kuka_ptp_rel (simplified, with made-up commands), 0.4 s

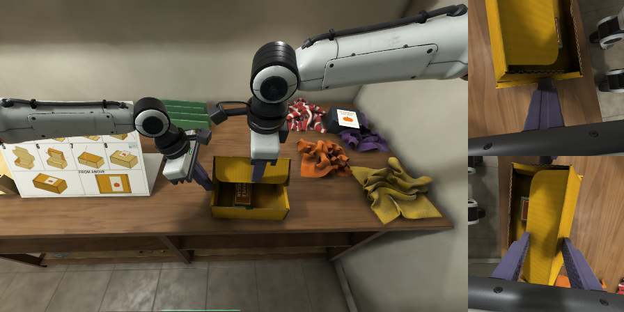R joints 110 22 -106 108 97 -76 -5, 430 -56 171, 15 -1 -99, 99 -4 15, 53. L joints 92 39 -105 108 96 -59 -27, 427 74 84, 0 -32 -95, -100 4 -1, 0. Torso joints 379. Base. Head 0 49. Camera 147 0 536, 66 0 -75, 0 -100 0

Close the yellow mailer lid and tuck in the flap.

R: PTP_REL {A1 0.03, A2 0.26, A3 -0.06, A4 0.97, A5 -0.66, A6 0.29, A7 0.87}
R: GRIP(50.7)
L: PTP_REL {A1 0.02, A2 0.00, A3 0.00, A4 0.05, A5 -0.03, A6 0.00, A7 0.06}
